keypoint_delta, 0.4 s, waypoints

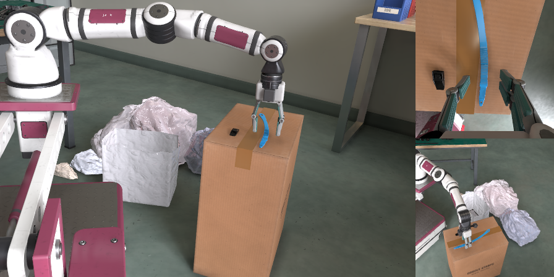R 223 467 1165, 5 100 -1, 98 -5 -21, 61. Camera 1021, 3 41 91, 100 -8 0

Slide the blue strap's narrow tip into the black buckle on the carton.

R501501499495498500496501501
